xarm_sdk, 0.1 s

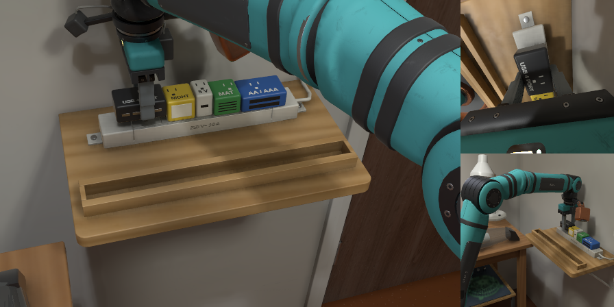R 855 117 63, 0 0 -100, 98 -19 0, 45. Camera 177 355 621, 63 -37 -68, -46 -88 5
arm.set_servo_cartesian([855.2, 117.3, 63.3, 180.0, 0.0, 79.1])
arm.set_gripper_position(349)

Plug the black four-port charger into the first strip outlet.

arm.set_servo_cartesian([854.7, 117.1, 56.0, 180.0, 0.0, 79.1])
arm.set_gripper_position(273)
